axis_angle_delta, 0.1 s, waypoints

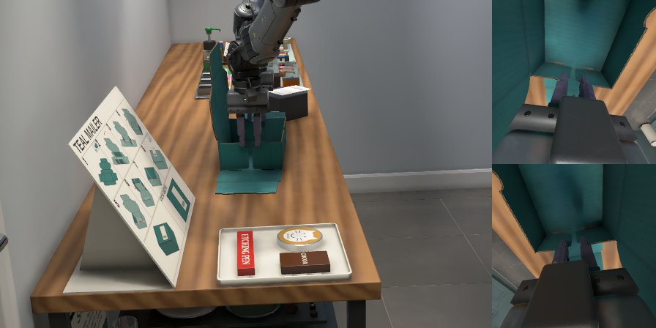R 101 -94 79, 1 0 -100, 99 11 1, 26. L 78 127 78, 0 0 -100, -99 -10 0, 25. Base. Camera -267 1851 607, 19 -93 -32, -98 -19 -5

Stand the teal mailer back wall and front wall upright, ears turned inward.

right position: -0.1 -0.3 2.1; rotation: -0.05 0.25 -0.97 0.7; gripper: 2.6
left position: 0.0 0.0 -0.6; rotation: -0.22 -0.58 0.79 0.5; gripper: 2.6
base: 0.0 0.0 0.0
